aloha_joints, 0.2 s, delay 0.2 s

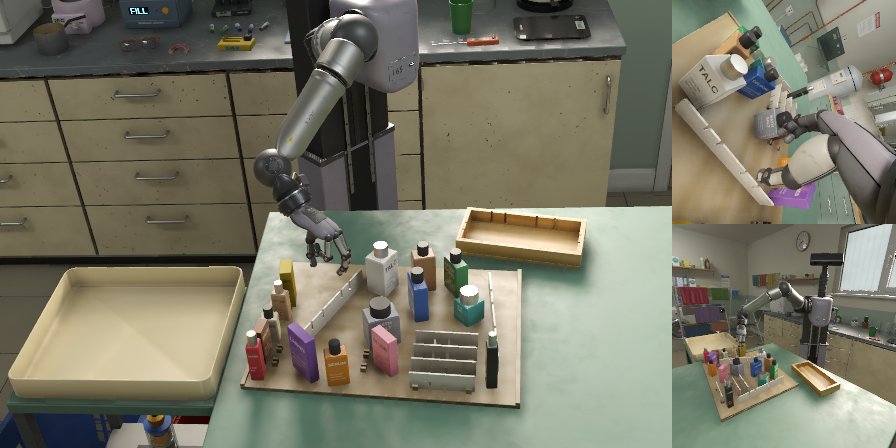R joints 122 20 -58 87 -81 66 47, 449 -515 128, 14 -16 -98, 95 31 9, 49, tips 13 10 105, 20 71 106, 5 71 106, -8 34 55. Torso joints 816. Base. Camera 1489 -1272 1102, -66 50 -57, 65 76 -8
[2.121, 0.356, -1.021, 1.517, -1.407, 1.145, 0.821, 0.61, 0.013, 0.010, 0.105, 0.020, 0.071, 0.106, 0.005, 0.071, 0.106, -0.008, 0.034, 0.055, 0.816, 0.000, 0.000, 0.000]

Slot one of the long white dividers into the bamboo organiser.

[2.031, 0.412, -0.933, 1.491, -1.334, 1.101, 0.734, 0.19, 0.013, 0.025, 0.105, 0.020, 0.054, 0.106, 0.005, 0.055, 0.106, -0.008, 0.034, 0.055, 0.816, 0.000, 0.000, 0.000]
